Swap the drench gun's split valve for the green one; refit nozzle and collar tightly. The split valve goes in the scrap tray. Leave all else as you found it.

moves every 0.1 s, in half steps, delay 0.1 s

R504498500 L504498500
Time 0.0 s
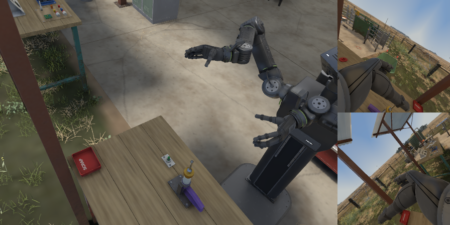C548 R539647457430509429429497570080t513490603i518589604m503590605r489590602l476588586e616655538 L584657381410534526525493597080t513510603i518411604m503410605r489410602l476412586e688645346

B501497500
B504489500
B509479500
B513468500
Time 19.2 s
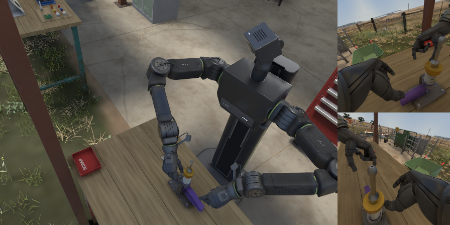C548 R531740383547587485471500404022t514518604i513569605m505536562r492533555l482533550e503685484 L557738361475588540584500554030t513490605i512431606m505464562r492466556l482467550e662684358

R565498581500502500500t498492500e499458540
R555500539502502500500
R526500506502502500500t499497500
R508502484
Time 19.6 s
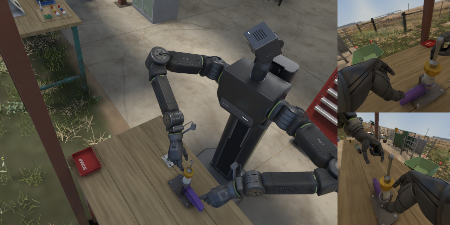C548 R537740396546587484469499405030t513511604i511572605m505536562r492533555l482533550e502678493 L557738362475588539584500554030t513490605i512431606m505464562r492466556l482467550e662684358

R506502470i503495500
R512500464500500500500i503497501
R522500464i503498501
R532500470500500500500
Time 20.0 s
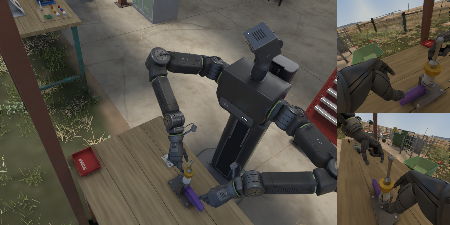C548 R537740393546587484468500405030t513510604i511569605m505536562r492533555l482533550e503678490 L557738362475588539585500553030t513490605i512431606m505464562r492466556l482467550e662684358

R538500476i504496501
R528500468500500500500i504494500
R509500460i503492500
R488500468500502500500i501492500e510508470
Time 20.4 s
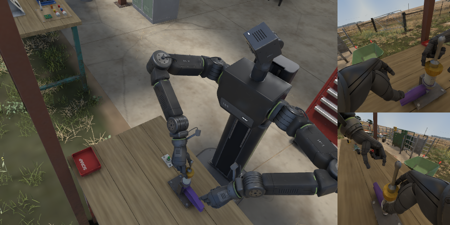C548 R541740388546587484467500406032t513510604i514572606m505536562r492533555l482533550e504678485 L557738361475588540584500554030t513490605i512431606m505464562r492466556l482467550e662684358

R474500484i499498500e502508490
R464500494i498502500e498506502
R460498495t498505500i498503500
R462498486500502500500t498508500
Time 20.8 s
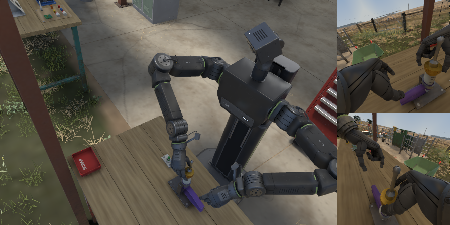C548 R539740384546587484467500406034t515504604i514566605m505536562r492533555l482533550e505679482 L557738361475588540584500554030t513490605i512431606m505464562r492466556l482467550e662684358

R470498476t498510500
R482500468t499511500
R490500468498502500500t501512500
R484498496498504500500t503512501
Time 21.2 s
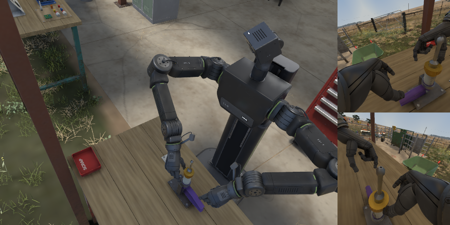C548 R533740382546587484466500406035t509505604i513568606m505536562r492533555l482533550e505681481 L557738361475588539584500553030t513490605i512431606m505464562r492466556l482467550e662684358

R478500534t506511501
R493500580t507509500
R517498610t503501500
R549498603500502500500t500495500
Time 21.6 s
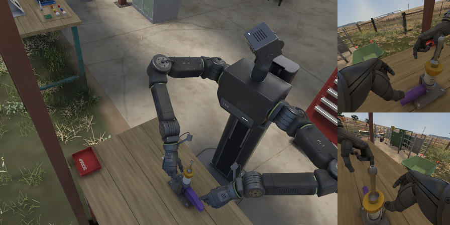C548 R531740384545587483464500407023t513516605i513568606m505536562r492533555l482533550e504681484 L557738361475588540584500554030t513490605i512431606m505464562r492466556l482467550e662684358

R571498575500502500500t499493500
R554500535e500488508
R526498504500502500500e504490492
R506500484e508492478
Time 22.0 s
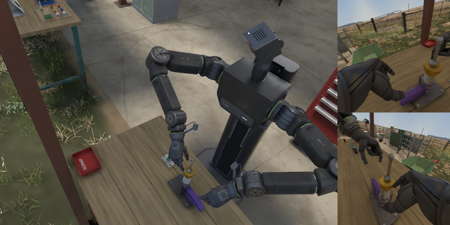C548 R538740396545587481463499407030t513511605i511571605m505536562r492533555l482533550e502678493 L557738362475588539584500553030t513490605i512431606m505464562r492466556l482467550e662684358

R504500472
R510500464500500498500i503498500
R520500462
R530500468
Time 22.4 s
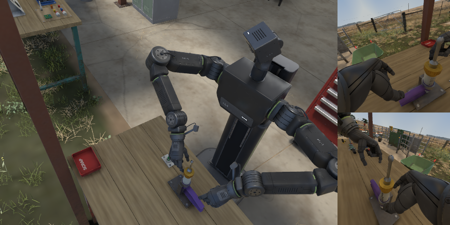C548 R538740394545587481462499408030t513510604i511569605m505536562r492533555l482533550e503677490 L557738362475588539585500553030t513490605i512431606m505464562r492466556l482467550e662684358

R536500474500500500500i504497501
R524498466i504494501
R507498460i503492501
R486498468500502500500i502492500
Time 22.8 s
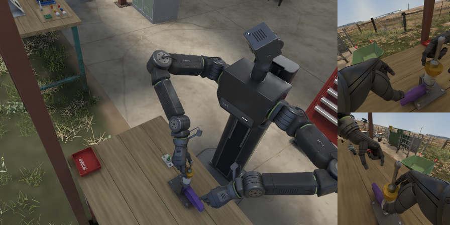C548 R541740388545587481461500408032t513510604i513573605m505536562r492533555l482533550e504677485 L557738361475588540584500554030t513490605i512431606m505464562r492466556l482467550e662684358

R472500484i499497500
R464500494i498502500
R460498497i498503500
R462498488t498508500
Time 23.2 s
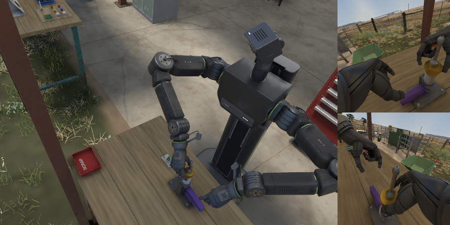C548 R539740384545587481461500408035t514504604i514566606m505536562r492533555l482533550e505678482 L557738361475588540584500554030t513490605i512431606m505464562r492466556l482467550e662684358

R468498478498502500500t498510500e504504488
R478498470t499512500
R486498470t501513500
R484500498500504502500t504513500
